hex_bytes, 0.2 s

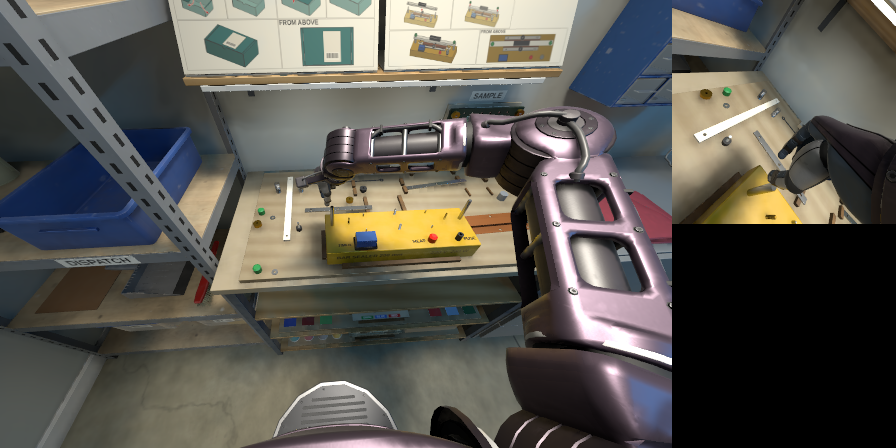R -28 380 420, 1 100 -1, -33 1 94, 9, tips 12 24 105, 13 54 105, 5 37 62, -8 34 56, -17 33 50. Base. Camera 545, 0 75 66, 100 0 0

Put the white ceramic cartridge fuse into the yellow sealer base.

996904945800800800E33800800800800800800800800800800800800800800800800800800
